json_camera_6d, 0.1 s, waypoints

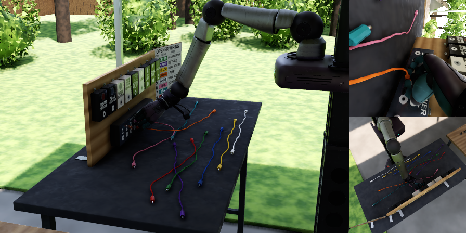R -150 51 1809, -73 56 38, -26 29 -92, 2, tips 16 35 106, 20 57 107, 7 45 62, -10 44 55, -22 42 50. Base. Camera 645, 0 -95 -31
{"arm": {"position": [-0.150, 0.051, 1.809], "rotation": [0.633, 0.771, 0.068, -0.258, 0.293, -0.921], "gripper": 0.002, "thumb": [0.016, 0.035, 0.106], "index": [0.020, 0.057, 0.107], "middle": [0.007, 0.045, 0.062], "ring": [-0.010, 0.044, 0.055], "little": [-0.022, 0.042, 0.050]}, "base": [0.000, 0.000, 0.000]}

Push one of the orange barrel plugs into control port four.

{"arm": {"position": [-0.156, 0.050, 1.809], "rotation": [0.632, 0.772, 0.069, -0.257, 0.292, -0.921], "gripper": 0.000, "thumb": [0.017, 0.043, 0.102], "index": [0.021, 0.049, 0.103], "middle": [0.007, 0.045, 0.062], "ring": [-0.010, 0.044, 0.056], "little": [-0.022, 0.042, 0.050]}, "base": [-0.001, 0.000, 0.000]}
